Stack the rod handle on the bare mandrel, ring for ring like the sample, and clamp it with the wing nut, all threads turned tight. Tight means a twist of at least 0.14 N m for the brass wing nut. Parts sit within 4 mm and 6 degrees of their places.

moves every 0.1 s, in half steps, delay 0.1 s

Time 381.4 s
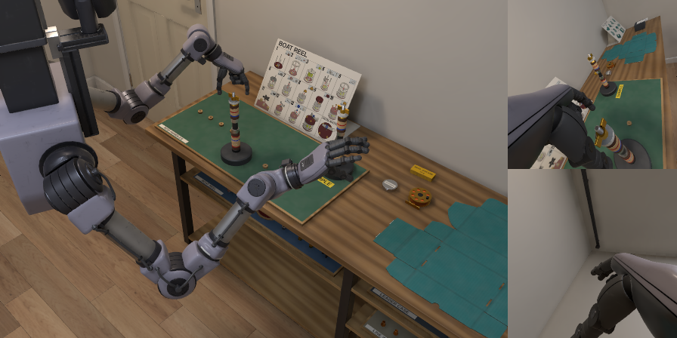C541 R556722508598518500518402498096t515488623i526605624m505606625r484606622l460602603e445779468 L476769661503600490400502497054t515501625i525406626m505457574r489460566l473462559e393764630

L469450526500488500500
L449460543500492500500
L431470555
L425482560500502500500
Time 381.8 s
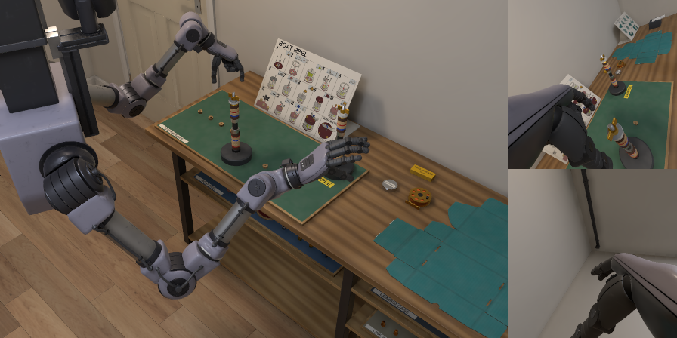C541 R556722508598518500518402498096t515488623i526605624m505606625r484606622l460602603e446779468 L470759666504600491401503487054t515501625i525407626m505457574r489460566l473462559e389761636

L425488560500504500500
L436494552500504500500
L448496541501504502500
L463498528
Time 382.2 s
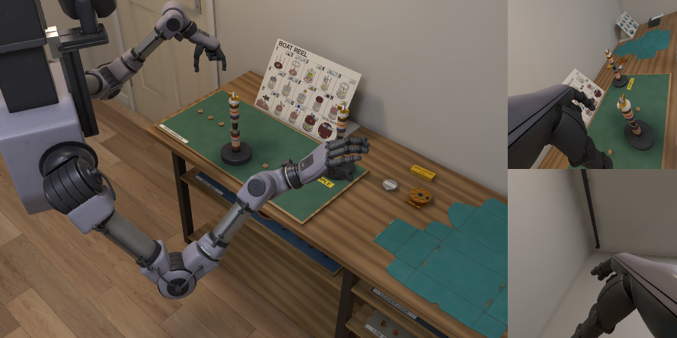C541 R556722508598518500518402498096t515488623i526605624m505606625r484606622l460602603e446779468 L457756677503600491401502488054t515501625i525407626m505457574r489460566l473462559e369752649

L477500519500502500500
L485500510
hold
hold
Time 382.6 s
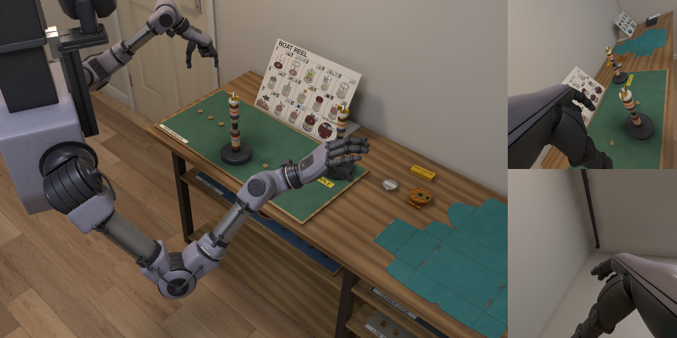C541 R556722508598518500518402498096t515488623i526605624m505606625r484606622l460602603e446779468 L449756683503600492400502490054t515501625i525407626m505457574r489460566l473462559e360747653

hold
hold
hold
hold
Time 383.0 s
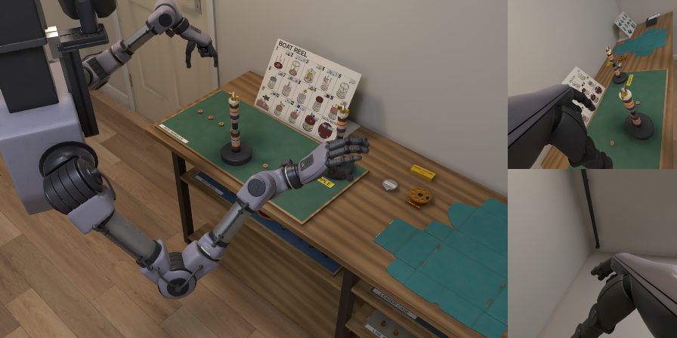C541 R556722508598518500518402498096t515488623i526605624m505606625r484606622l460602603e445779468 L449756683503600492400502490054t515501625i525407626m505457574r489460566l473462559e360747653

hold
hold
hold
hold
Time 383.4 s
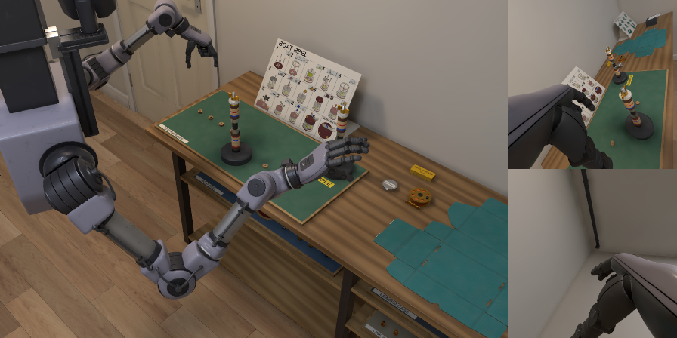C541 R556722508598518500518402498096t515488623i526605624m505606625r484606622l460602603e445779468 L449756683503600492400502490054t515501625i525407626m505457574r489460566l473462559e360747653

done
